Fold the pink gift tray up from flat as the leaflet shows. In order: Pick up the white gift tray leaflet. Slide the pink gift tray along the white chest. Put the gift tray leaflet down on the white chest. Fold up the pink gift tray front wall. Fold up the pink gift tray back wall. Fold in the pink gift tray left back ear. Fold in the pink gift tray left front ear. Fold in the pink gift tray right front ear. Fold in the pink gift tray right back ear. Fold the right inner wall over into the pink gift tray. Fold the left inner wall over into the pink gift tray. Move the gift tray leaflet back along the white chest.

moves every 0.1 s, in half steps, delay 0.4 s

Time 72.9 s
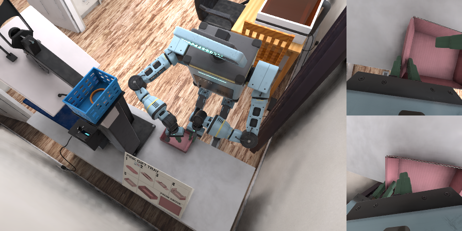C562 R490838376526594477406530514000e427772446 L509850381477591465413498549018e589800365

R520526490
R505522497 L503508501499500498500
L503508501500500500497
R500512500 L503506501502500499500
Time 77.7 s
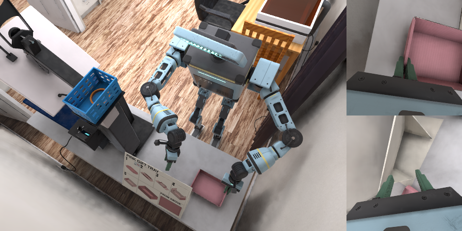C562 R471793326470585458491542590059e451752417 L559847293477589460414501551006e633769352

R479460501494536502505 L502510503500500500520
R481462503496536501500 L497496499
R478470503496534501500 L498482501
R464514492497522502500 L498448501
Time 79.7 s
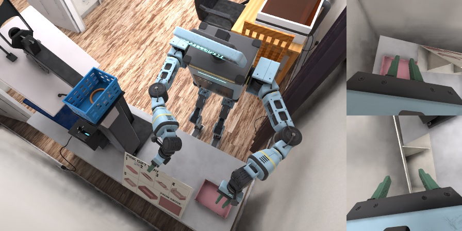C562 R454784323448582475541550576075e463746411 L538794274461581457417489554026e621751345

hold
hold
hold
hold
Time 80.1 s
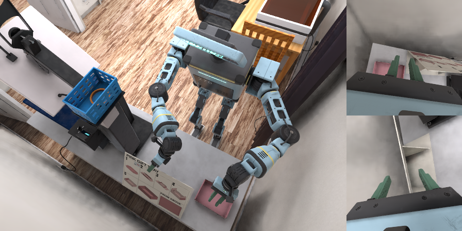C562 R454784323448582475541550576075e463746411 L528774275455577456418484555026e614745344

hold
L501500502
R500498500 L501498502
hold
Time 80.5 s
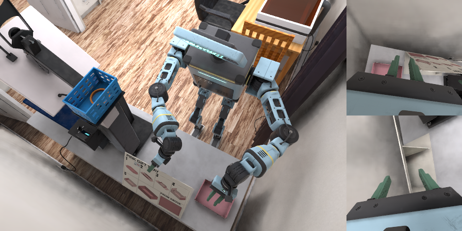C562 R454784323448582475541550576075e463746411 L527772275454577456419484556026e613744344

hold
hold
R488524496500500500488
R475546490500500500475
R468556487
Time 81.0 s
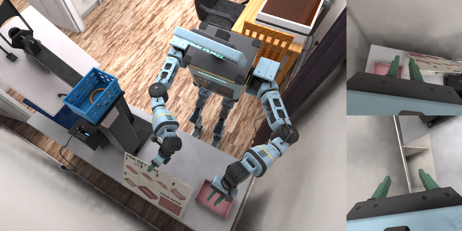C562 R454783323448582475541550576075e463746411 L527772275454577456419483556026e614744344

R471548488
R483532492 L500500500
hold
hold
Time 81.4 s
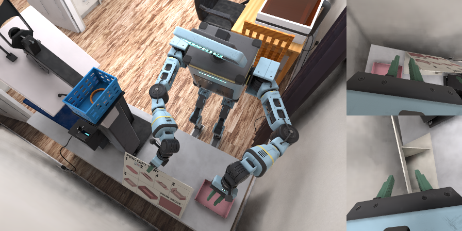C562 R451790321448582475541550576051e464748411 L527772275454577456419484556026e614744344

R501500502500500500460
R498500501500500500460
R500500500500500500460
R500500500500500500469
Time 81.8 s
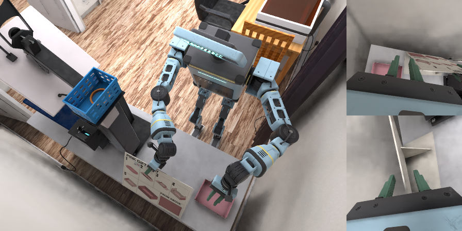C562 R447795320448582475541550576050e466751411 L527772275454577456419484556026e614744344

hold
hold
hold
hold
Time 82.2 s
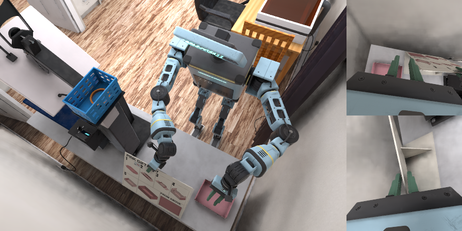C562 R447795320448582475541550576010e465751411 L527772275454577456419484556026e614744344

R501454504
R502410511502496499500
R504400509498484501500
R505426508497472499500
R506454506497466499500
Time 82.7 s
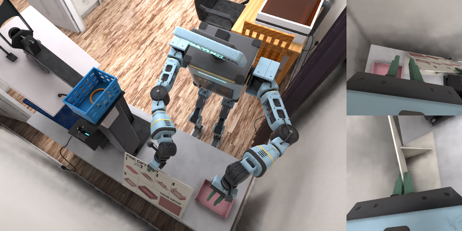C562 R447795320448581474541550576003e465751411 L527772275454577456419483556026e614744344

R508478505497464499500
R510494505498462501500
R513496506500462500500
R516498506499462498500
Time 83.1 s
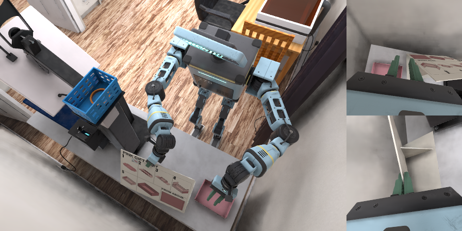C562 R448778322451582469532549581003e458743414 L527772275454577456419483556026e614744344

R516500506499464498500
R517500508500464500500
R517498508500462500500
R521498510499462498500
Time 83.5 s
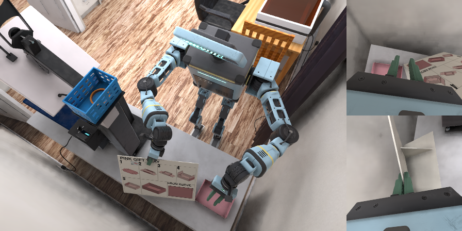C562 R451775324462582457507549587003e447743420 L527772275454577456419483556026e614744344

R522498512497462499500e471504526
R523500514497462499500
R524498515499464498500
R527500516501464497500
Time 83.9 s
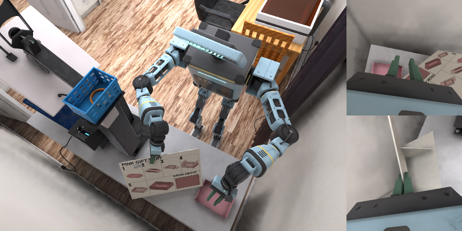C562 R454775325476582448482549585003e441745425 L527772275454577456419483556026e614744344

R527498516499462498500
R528498518499462498500
R530500521500462500500
R530498521499464498500
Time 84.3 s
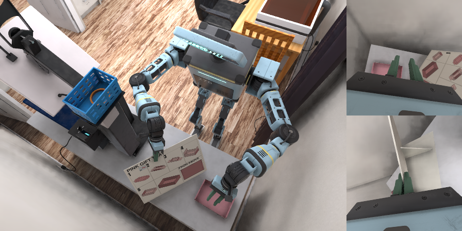C562 R459775328492582443458550576003e435747430 L527772275454577456419483556026e614744344

R532498520499464498500
R533498521499462498500
R537498524499462498500
R541498526499464498500
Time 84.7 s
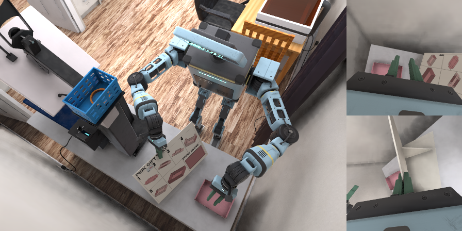C562 R465775332508582443440550563003e432749433 L527772275454577456419483556026e614744344

R546498527499464498500
R551498527501462497500
R554500524502462499500
R556498523500462500500
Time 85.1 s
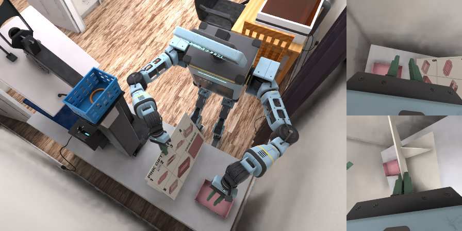C562 R473775337526581448423550540003e431751435 L527772275454577456419483556026e614744344

R554498524499462498500
R552498521501462497500
R550498518501464497500
R546498513501464497500
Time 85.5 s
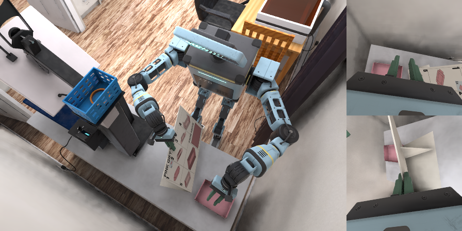C562 R484775342539582458415550517003e432753433 L527772275454577456419484556026e614744344

R542500509500464500500
R538498504500462500500
R536498500501464497500
R535498499501464497500
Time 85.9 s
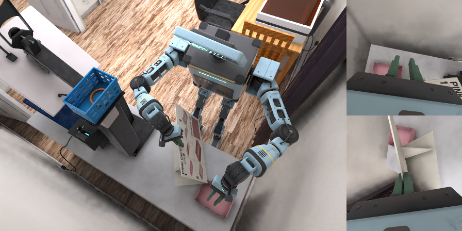C562 R496775347550581471414550491003e436754429 L527772275454577456419484556026e614744344

R533500500501464497500
R533500500499464498500
R533502500500464500500
R531504504502462499500
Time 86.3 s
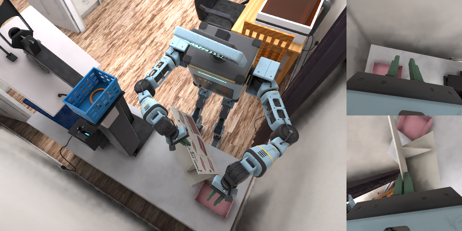C562 R504775348556581486420550467003e443754423 L527772275454577456419484556026e614744344

R527506504502466499500
R516502502500480500500
hold
R498498501
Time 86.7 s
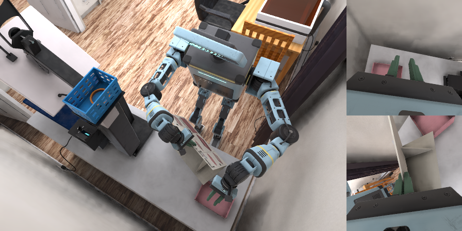C562 R511775348558581503433550445003e454752416 L527772275454577456419484556026e614744344

R498500501502500499500
hold
hold
hold
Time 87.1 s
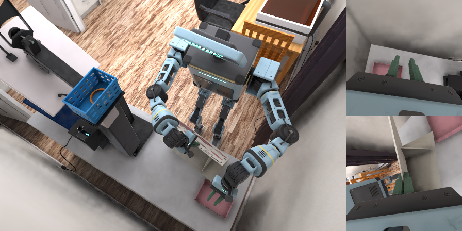C562 R515776348557581512443550435003e460751413 L527772275454577456419483556026e614744344

hold
R506518506503484501500
R512542511503470501500
R511572510502474499500
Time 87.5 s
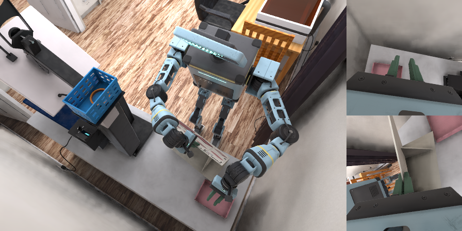C562 R515777348557581513443550435003e460751413 L527772275454577456419483556026e614744344

R503588505500486500500
R499568503
R499532503503500501500
R501508502
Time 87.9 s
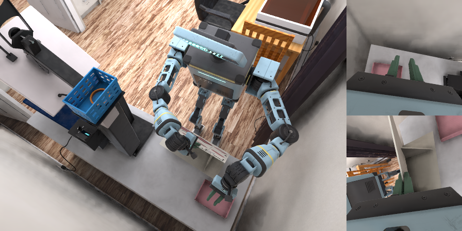C562 R517783349554581521453550428003e464752411 L527772275454577456419483556026e614744344

hold
hold
hold
R498500501500500500517
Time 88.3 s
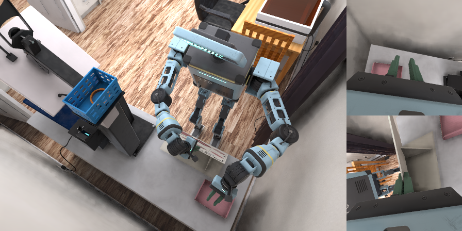C562 R517795350554581523456550426003e466759411 L527772275454577456419484556026e614744344

R500502500
R500502500
hold
R500498500501500502524
R500496500
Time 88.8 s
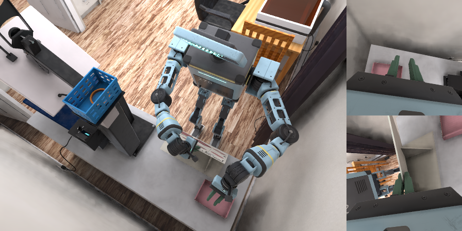C562 R517795350554581522456550426011e466759411 L527772275454577456419483556026e614744344

R500494500500500500516
R500494500
R493484497
R482464495
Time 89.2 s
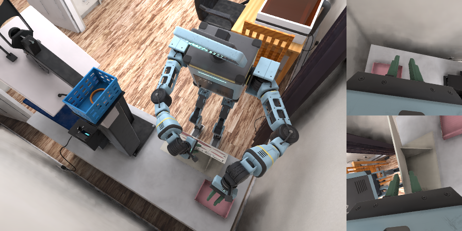C562 R517795350554581523455550426034e466759411 L527772275454577456419484556026e614744344

R477450494
R474446493
R481444508
R490440535
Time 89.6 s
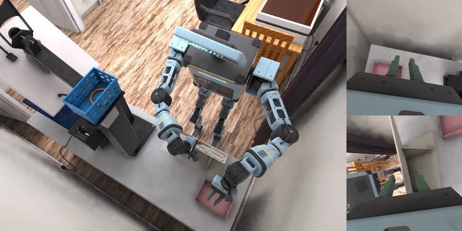C562 R516793350554581523455550426050e466758411 L527772275454577456419484556026e614744344

R492446560
R487460575
R485474584
R485482586
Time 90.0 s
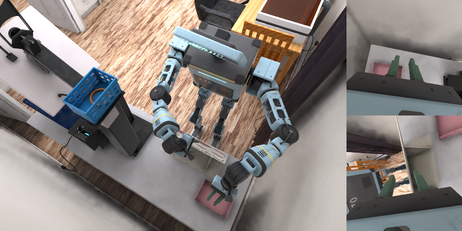C562 R512782349554581523455550426050e464751411 L527772275454577456419483556026e614744344

R485486586
R483488587
R486492571
R494496535
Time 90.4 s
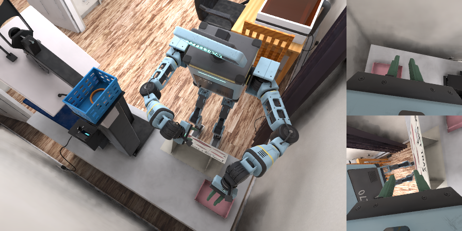C562 R509773365553582522455550426050e449753419 L527772275454577456419483556026e614744344

hold
hold
hold
hold
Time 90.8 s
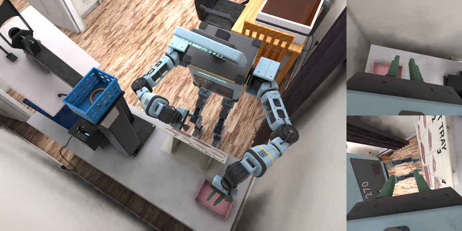C562 R506770382554582522455550426050e437756429 L527772275454577456419483556026e614744344

hold
hold
hold
hold
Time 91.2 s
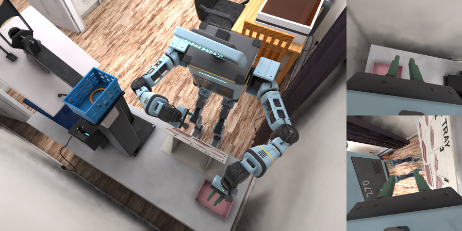C562 R506770383554581523455550426050e436756429 L527772275454577456419483556026e614744344

hold
hold
hold
hold
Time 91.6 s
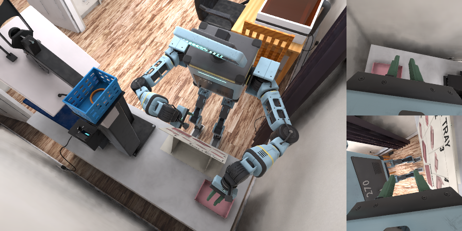C562 R506770383554581523456550426050e436756429 L527772275454577456419484556026e614744344

hold
hold
hold
hold
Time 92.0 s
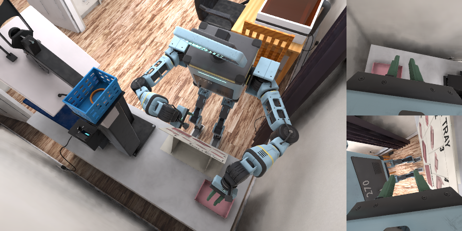C562 R506770383554581523456550426050e436756429 L527772275454577456419484556026e614744344

done
